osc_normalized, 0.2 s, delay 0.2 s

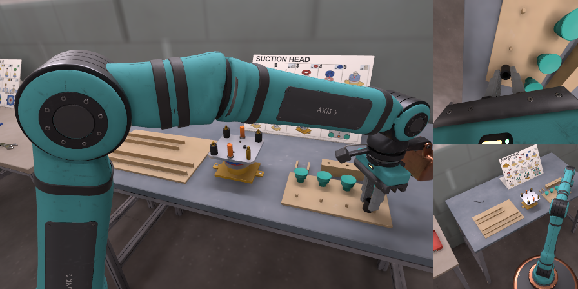R 630 -451 855, 0 0 -100, 73 69 0, 21. Camera 60 -453 1315, 68 53 -51, 58 -81 -8

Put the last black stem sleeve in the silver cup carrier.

[-0.006, 0.035, 0.149, 0.000, 0.000, 0.000, 1.00]
